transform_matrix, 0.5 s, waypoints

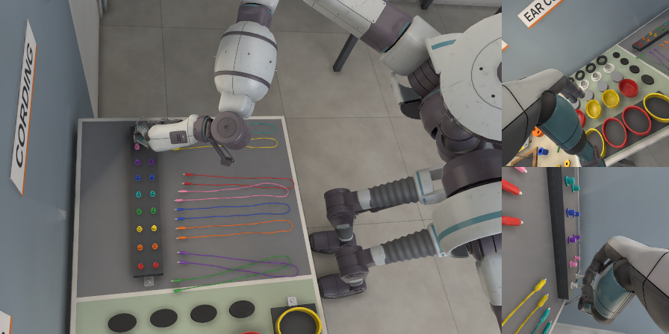R 811 -196 53, 41 -71 -57, 90 43 12, 0, tips 24 47 133, 28 67 136, 9 55 81. L 435 518 252, 0 0 -100, -100 0 0, 119, tips 21 14 152, 30 -130 154, 6 -130 154. Base. Camera 805 437 1068, -22 -44 -87, -98 11 19
right matrix: -0.159 0.896 0.414 0.811 0.558 0.428 -0.711 -0.196 -0.815 0.118 -0.568 0.053; gripper: 0.000; thumb: 0.024 0.047 0.133; index: 0.028 0.067 0.136; middle: 0.009 0.055 0.081
left matrix: 0.000 -1.000 0.000 0.435 -1.000 0.000 0.000 0.518 0.000 0.000 -1.000 0.252; gripper: 0.119; thumb: 0.021 0.014 0.152; index: 0.030 -0.130 0.154; middle: 0.006 -0.130 0.154
base: 0.000 0.000 0.000

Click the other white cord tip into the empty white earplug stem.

right matrix: -0.159 0.896 0.414 0.811 0.557 0.428 -0.712 -0.196 -0.815 0.117 -0.567 0.046; gripper: 0.001; thumb: 0.025 0.050 0.131; index: 0.029 0.062 0.133
